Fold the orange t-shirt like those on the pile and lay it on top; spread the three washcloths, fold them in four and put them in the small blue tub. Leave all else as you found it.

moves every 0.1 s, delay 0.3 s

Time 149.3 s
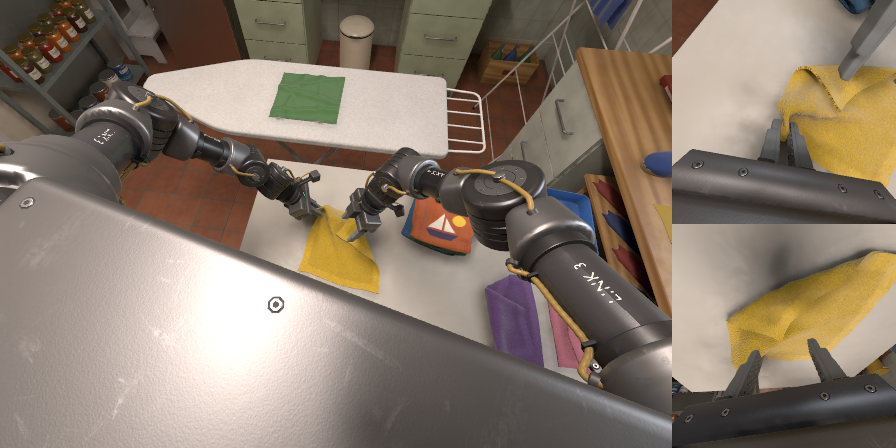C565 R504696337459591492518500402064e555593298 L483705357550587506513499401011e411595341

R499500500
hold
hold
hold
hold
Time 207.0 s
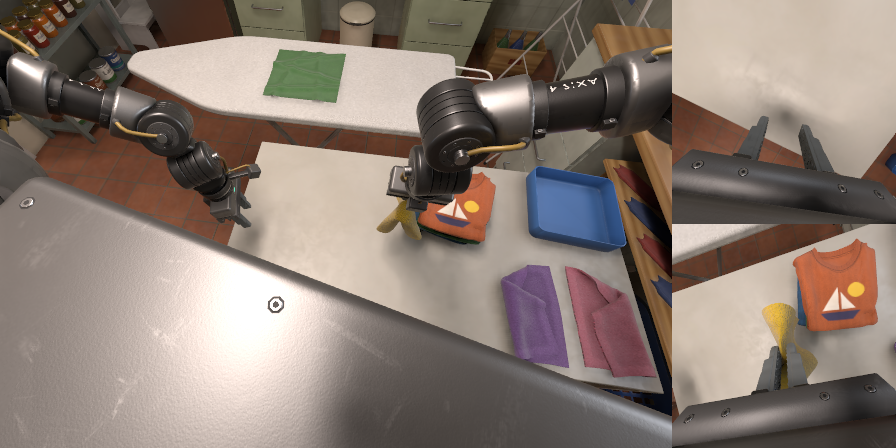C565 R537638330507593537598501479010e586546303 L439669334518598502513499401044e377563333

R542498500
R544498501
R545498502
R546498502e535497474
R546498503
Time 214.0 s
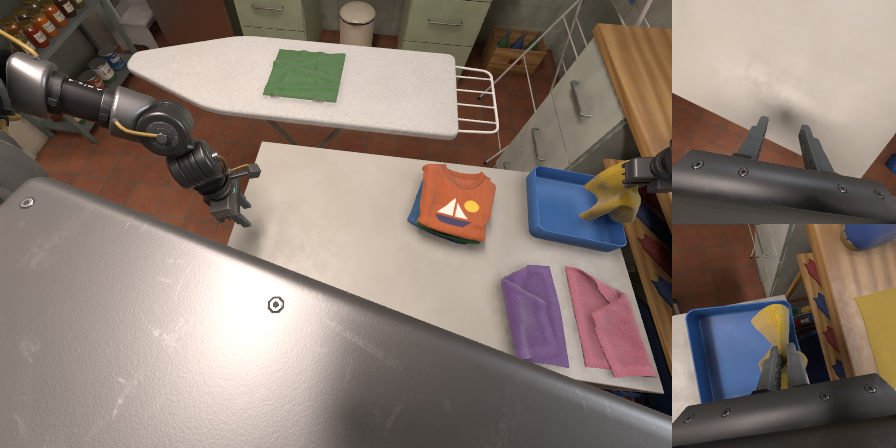C565 R676651345539588528592465480009e628562275 L439668334518598502513499401044e376563333

R504505499496500486500
R503503499498501490500
hold
R501500499500500499500
R500500499
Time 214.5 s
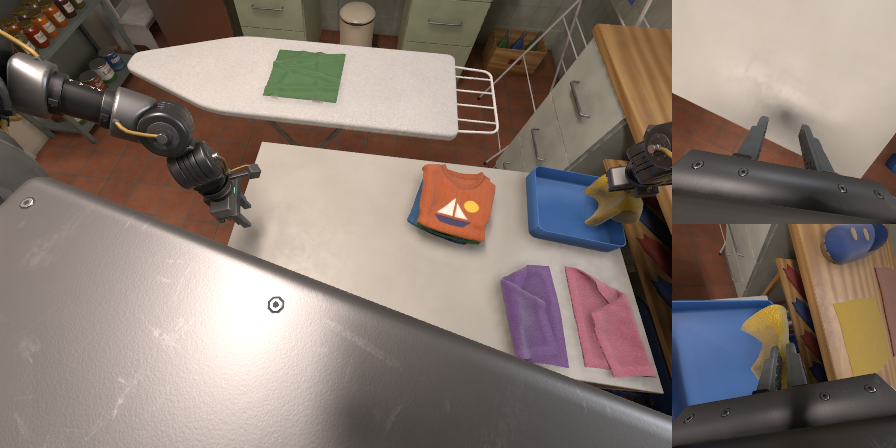C565 R679654345561576522579442483009e623568279 L439669334518598502513499401044e376563333

hold
hold
hold
hold
hold
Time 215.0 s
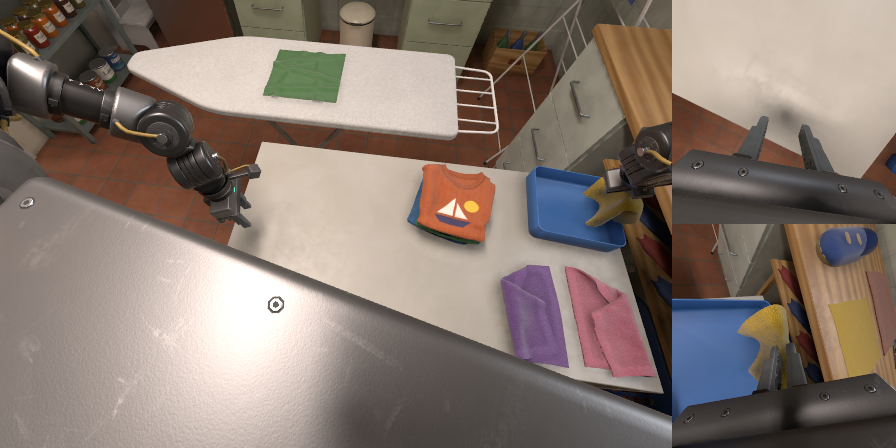C565 R679655345564574521577439483009e622569280 L439669334518598502513499401044e376563333

hold
hold
hold
hold
hold
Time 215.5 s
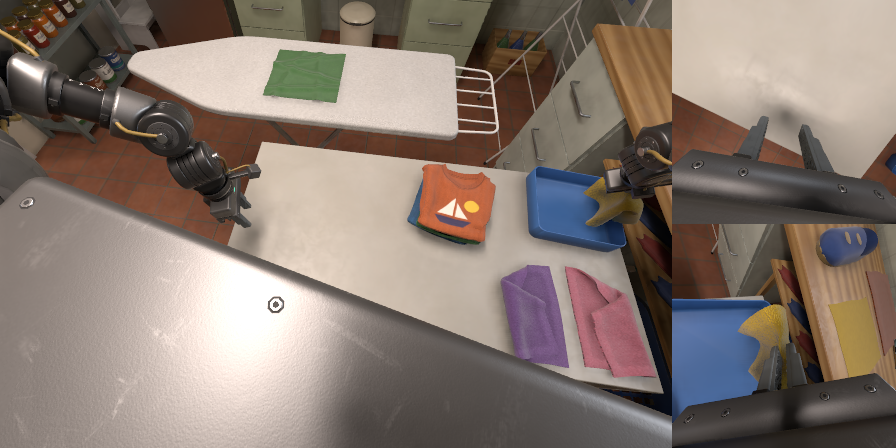C565 R679655345564574521577439483009e622569280 L439669334518598502513499401044e376563333

hold
hold
R504502498
R507504496
R508506496
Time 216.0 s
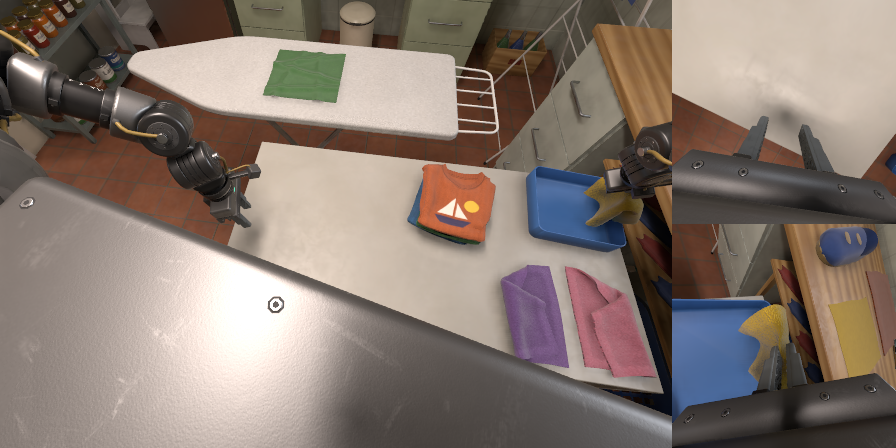C565 R679655345564574521577439483009e622569280 L439669334518598502513499401044e377563333

R505506498
R501508499
R498509500
R496510501
R495508502
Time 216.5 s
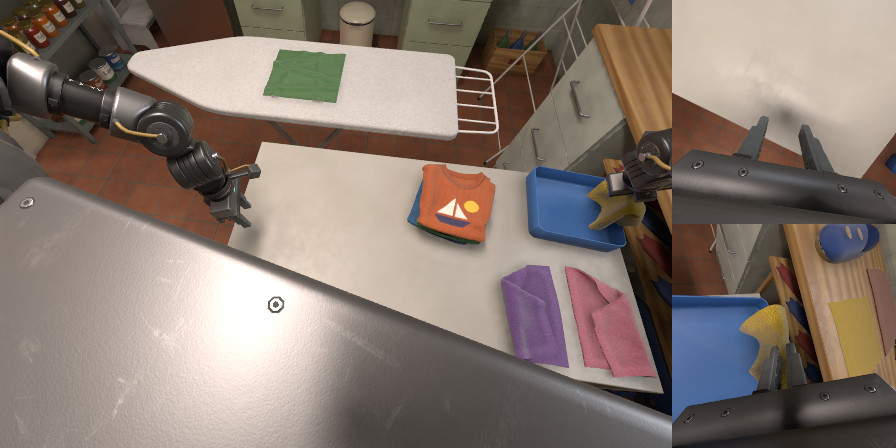C565 R682657343564574521577439483009e622571279 L439669334518598502513499401044e376563333

R493507502
R493506501
R490505501
R487504502
R485503503
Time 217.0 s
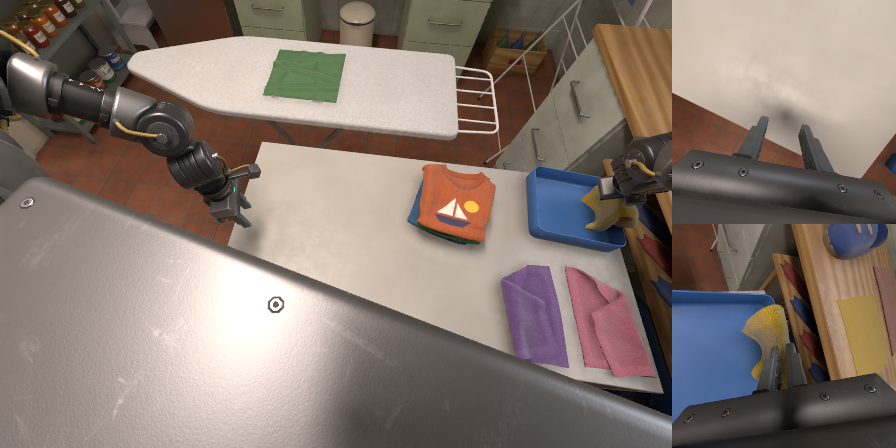C565 R680661344564574521577439483009e620575280 L439669334518598502513499401044e377563333

R485503504
R485504504
R486505503
R487506502500500501500
R487507502500500503500
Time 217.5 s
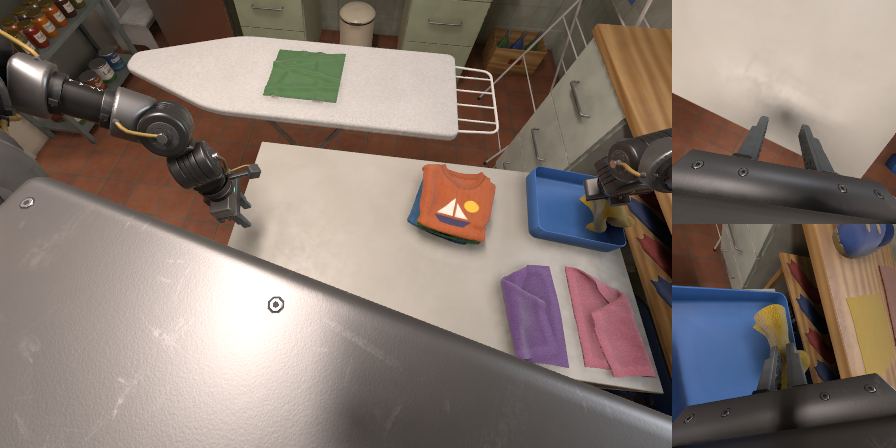C565 R673664345564574521577439483009e618575281 L439669334518598502513499401044e377563333

R487508502501500503500
R487509503501500503500
R487511503501500504500
R487512503501500504500
R488512502501500504500
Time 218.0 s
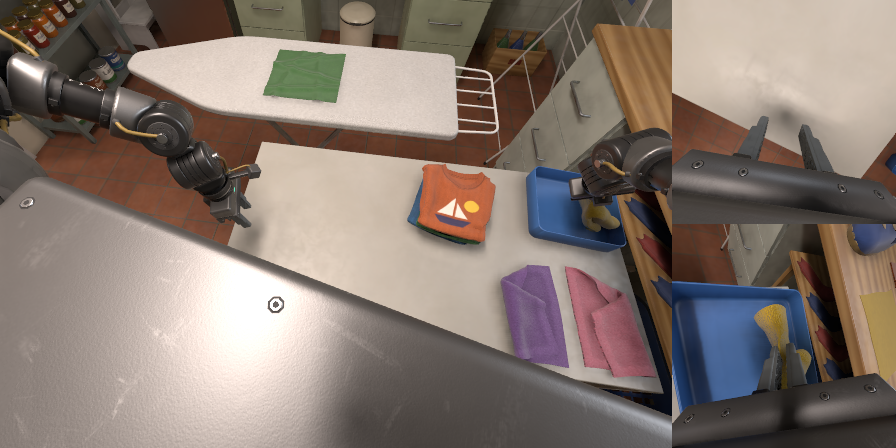C565 R667667347561576522579441483009e616576283 L439669334518598502513499401044e377563333

R488511502501500504500
R489511502501500504500
R489512502501500505500
R489512502501500506500
R489512503501500506500
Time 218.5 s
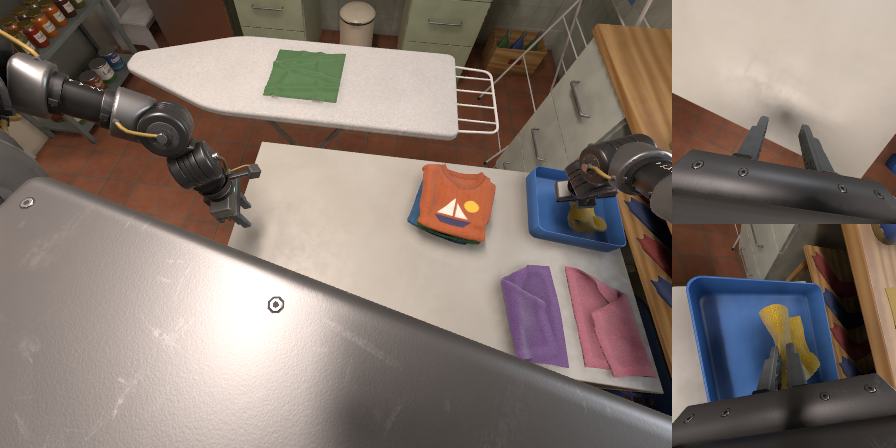C565 R660673348556580523583447482009e614580283 L439669334518598502513499401044e377563333

R489513503501500506500
R489514502501500507500
R490513501502500507500
R491513502502500506500
R494509501
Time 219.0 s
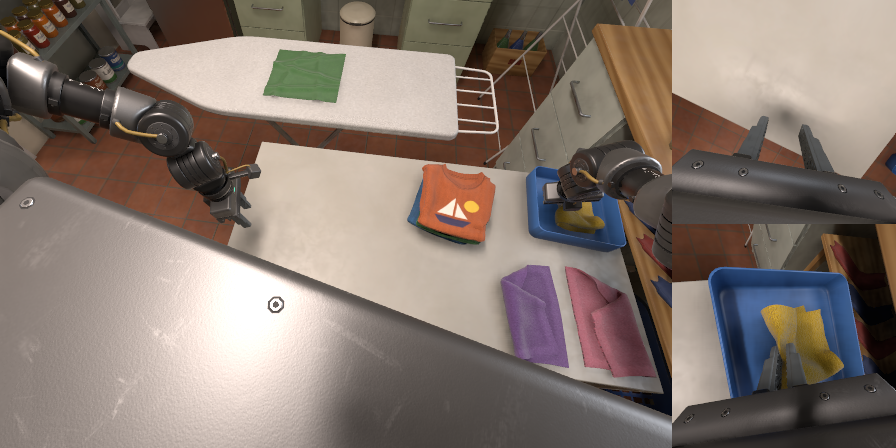C565 R654679350548584524587455481008e611584284 L439669334518598502513499401044e376563333

hold
hold
hold
R498500500500500503500
R496501501501500505500
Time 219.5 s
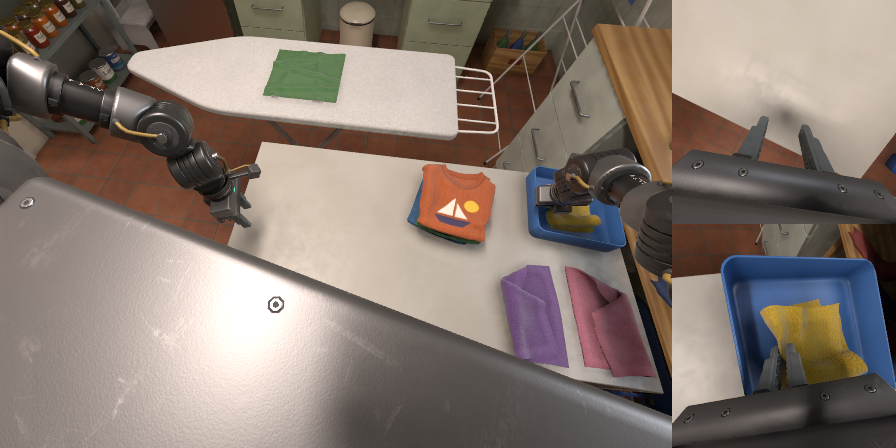C565 R651684350542587526590462480008e609587284 L439669334518598502513499401044e376563333

R495500501501500505500
R495500501501500505506
R496500501501500504500
R498500500501500504520
R499499500501500504500
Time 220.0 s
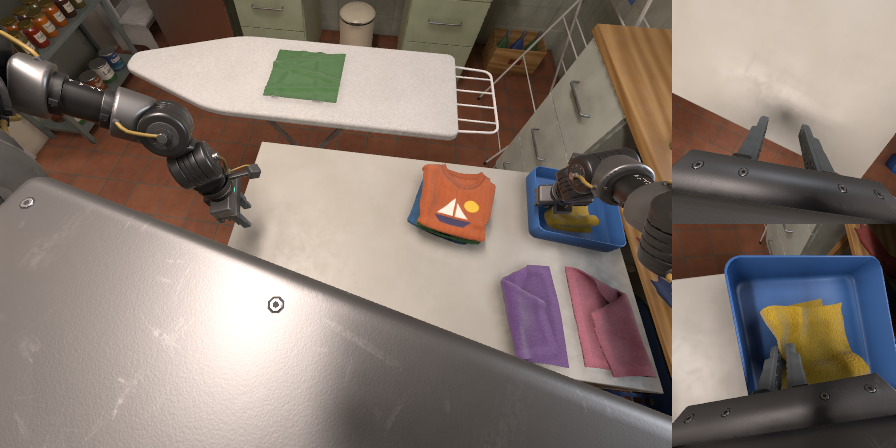C565 R649685350538589527592467480008e610587283 L439669334518598502513499401044e377563333

R499498500501500504500
R497496501501500504500
R495494501501500505500
R494492501501500506500
R494491501501500506504
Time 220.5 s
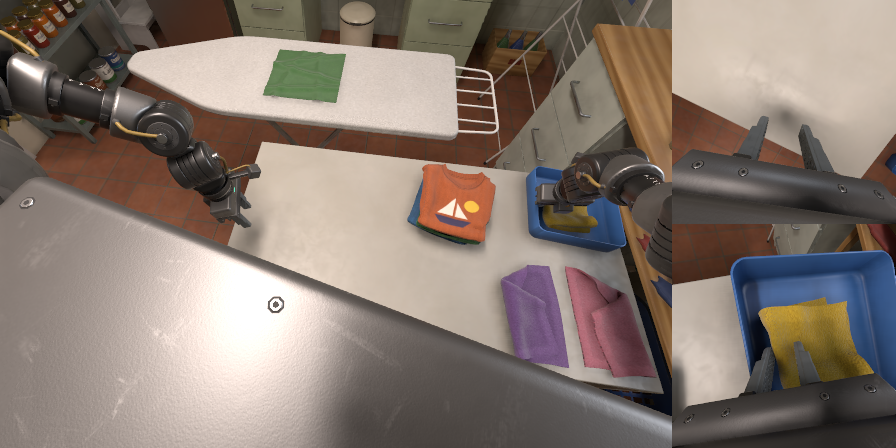C565 R648684351531591528594474479028e612586282 L439669334518598502513499401044e377563333

R495490501501500506500
R497488500501500506506
R498486499501500505500
R499486499501500505500
R500484497501500505500
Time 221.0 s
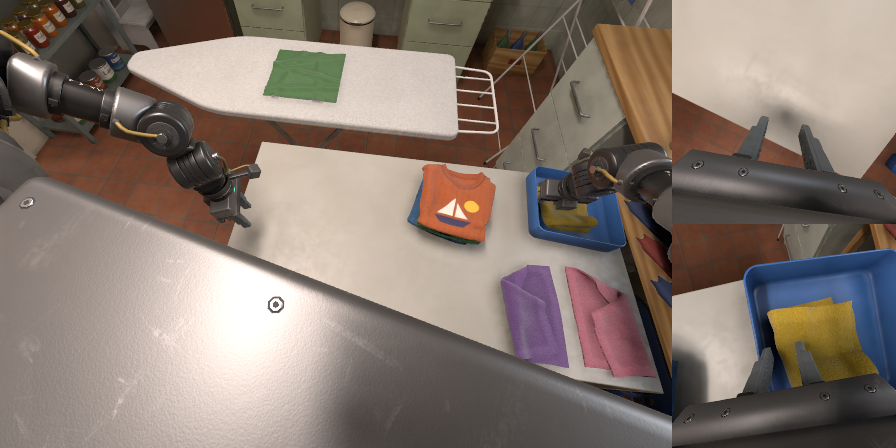C565 R645680351523593530596483479032e616582280 L439669334518598502513499401044e377563333

R501482496501500505504
R502480494501500505500
R502479494501500505500
R503477493501500505500
R504478493501500504500
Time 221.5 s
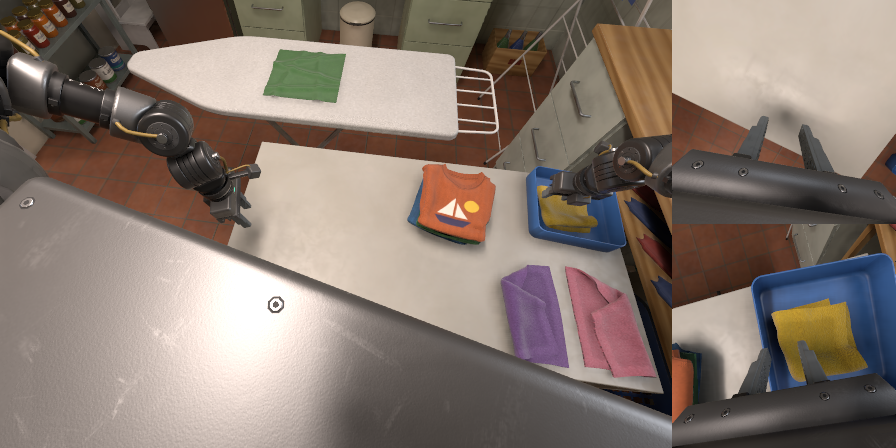C565 R645672350514594532597492478038e624576276 L439669334518598502513499401044e377563333

R503486495501500503500
R501494498500500501503
hold
R500500501500500500500
hold
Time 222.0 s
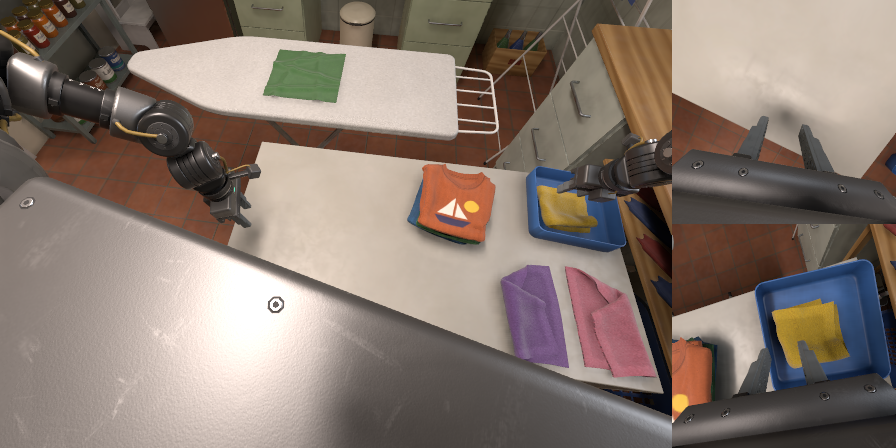C565 R646662347507594534598500478038e631569270 L439669334518598502513499401044e377563333

hold
R500500499
hold
hold
hold
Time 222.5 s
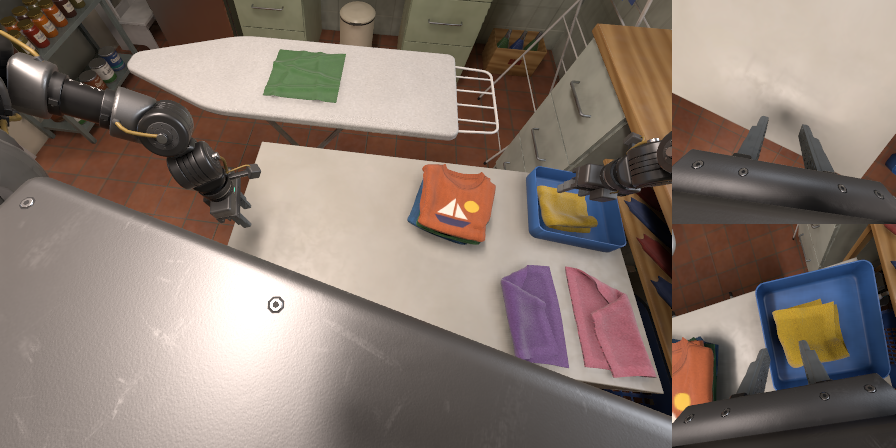C565 R647662347507594533598500478041e631569270 L439669334518598502513499401044e377563333

R497499490499507502500
R493498480498514505500
R492498475498518506500
R492498476498519505500
R492498476498519505500
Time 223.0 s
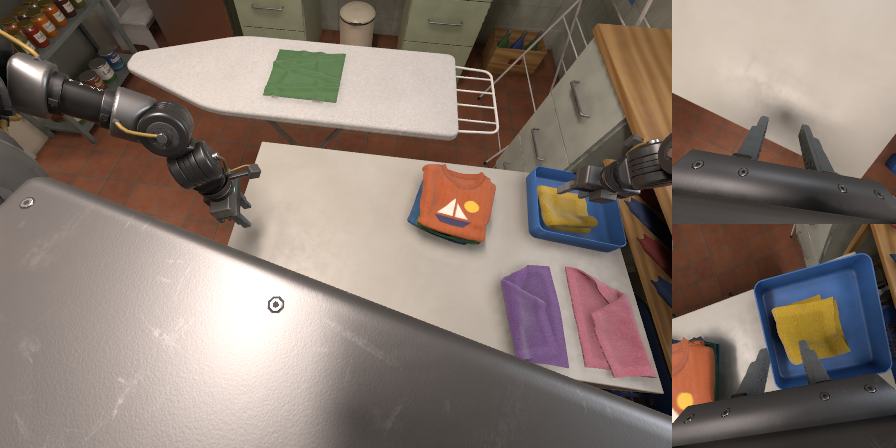C565 R646662345508594532596502472041e632569268 L439669334518598502513499401044e377563333

R491499477498518506500
R491500477497518506500
R491500477497518506500
R491499477498518506500
R492499477498519506503e507498488
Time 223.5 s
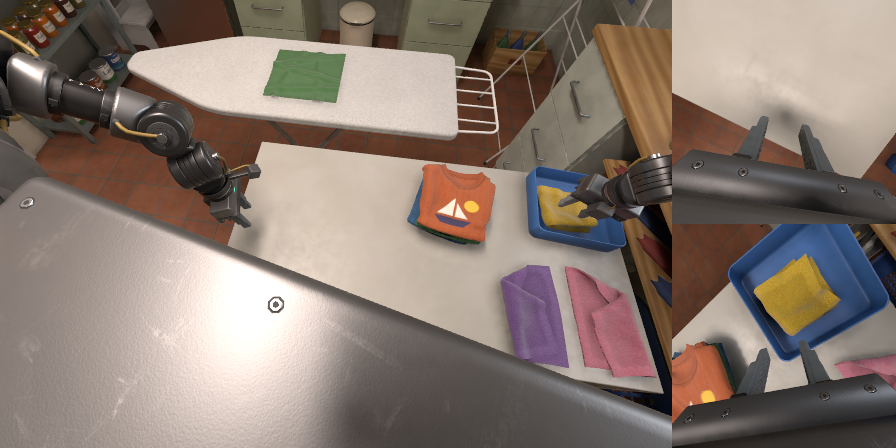C565 R641661332508596527581509442041e638569259 L439669334518598502513499401044e377563333

R492500477497518506500
R492500478497518505500
R491500478498518505500
R492500478498519506500
R492501479498518505500
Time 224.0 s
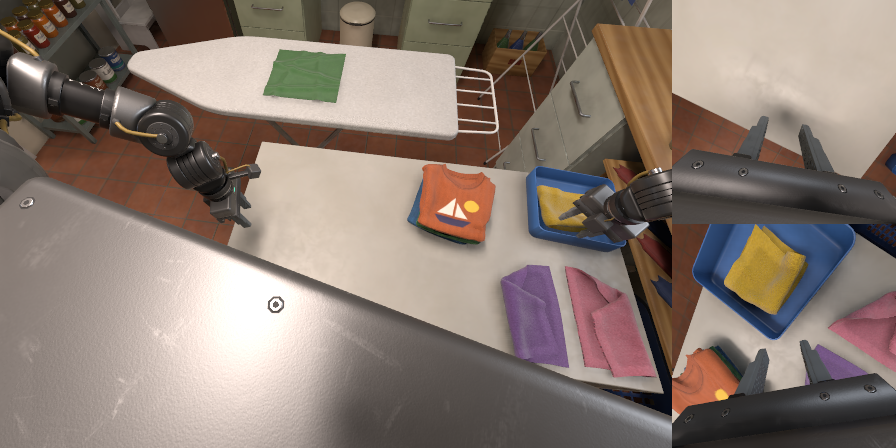C565 R637661321506598520557514419044e642568252 L439669334518598502513499401044e376563333

R492501479497517504500
R491503480497517504500
R492504479497517504500
R492505480497517503500
R492506480497517503500
